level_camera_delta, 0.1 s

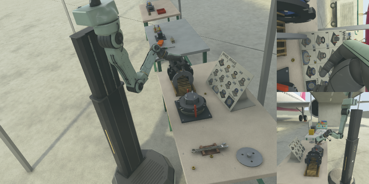R 167 892 1508, 35 74 -57, 83 4 56, 10, tips 20 35 149, 21 77 150, 8 52 89, -13 48 80. Base. Camera 1156, -11 56 82, 98 19 0

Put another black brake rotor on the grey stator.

R501501530501483507499t500500500i500500500m500500500r500500499 B500500500
